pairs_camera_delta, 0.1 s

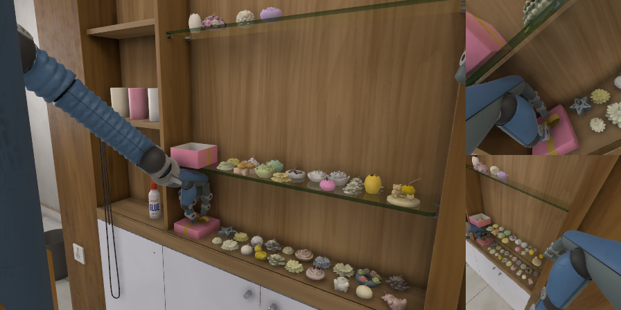R 341 -111 397, -25 92 30, 34 -21 92, 154, tips 26 -17 196, 37 167 198, 7 168 200, -22 168 194. L -130 209 1112, 3 90 44, -49 40 -77, 4, tips 26 -58 198, 37 -106 200, 3 -70 119, -18 -65 106. Camera 509, 0 -98 -22

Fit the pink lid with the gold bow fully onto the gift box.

R: position x=+0 y=+0 z=+0 thumb thumb_x=+0 thumb_y=+0 thumb_z=+0 index index_x=+0 index_y=+0 index_z=+0 ring ring_x=+0 ring_y=+0 ring_z=+0 | L: grip=-2 thumb thumb_x=+0 thumb_y=-3 thumb_z=+0 index index_x=-1 index_y=+0 index_z=+0 middle middle_x=+0 middle_y=-1 middle_z=+1 ring ring_x=+0 ring_y=+0 ring_z=+0
